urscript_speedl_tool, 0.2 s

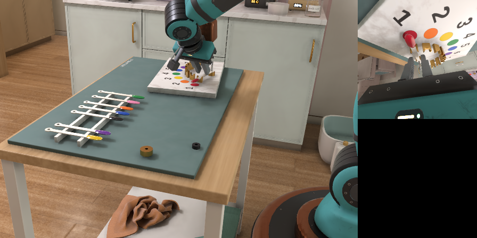R 86 354 1127, 32 76 57, -87 0 49, 19. Camera 1138, 2 42 91, 100 -4 0

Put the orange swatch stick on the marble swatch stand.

speedl(in_tool([-0.021, 0.014, -0.094, -0.41, 0.01, -0.47]), a=5)
rq_move(211)
